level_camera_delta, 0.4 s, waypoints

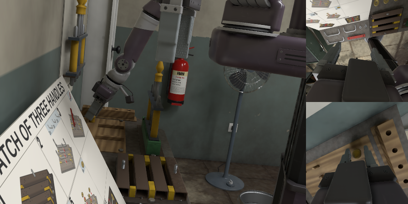R -174 358 1222, -44 90 8, 17 0 98, 42. L 41 50 592, -1 100 0, 29 0 96, 94. Camera 386, 3 23 97, 99 -13 0

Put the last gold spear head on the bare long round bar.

R500500500500500500460 L500500500500500499500
